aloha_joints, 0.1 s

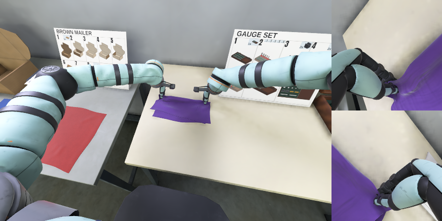R joints 105 33 -117 79 -113 48 -115, 593 -78 17, -17 0 -98, 98 2 -17, 0, tips 13 30 106, 18 42 105, 3 43 107. L joints 79 46 -79 85 79 -74 86, 589 140 19, -18 0 -98, -98 -2 18, 0, tips 12 -32 105, 19 -41 105, 4 -42 106. Torso joints 238. Base. Head 11 46. Camera 140 16 515, 58 14 -80, 20 -98 -3
[1.385, 0.801, -1.381, 1.480, 1.387, -1.300, 1.508, 0.00, 0.012, -0.032, 0.105, 0.019, -0.041, 0.105, 0.004, -0.042, 0.106, 1.831, 0.583, -2.046, 1.376, -1.973, 0.834, -1.999, 0.00, 0.013, 0.030, 0.106, 0.018, 0.042, 0.105, 0.003, 0.043, 0.107, 0.238, 0.000, 0.000, 0.000, 0.201, 0.800]

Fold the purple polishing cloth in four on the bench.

[1.383, 0.801, -1.382, 1.482, 1.383, -1.298, 1.510, 0.00, 0.013, -0.032, 0.103, 0.018, -0.048, 0.104, 0.003, -0.051, 0.105, 1.831, 0.583, -2.046, 1.376, -1.972, 0.834, -2.000, 0.00, 0.018, 0.067, 0.086, 0.015, 0.020, 0.093, 0.005, 0.027, 0.098, 0.238, 0.000, 0.000, 0.000, 0.200, 0.800]
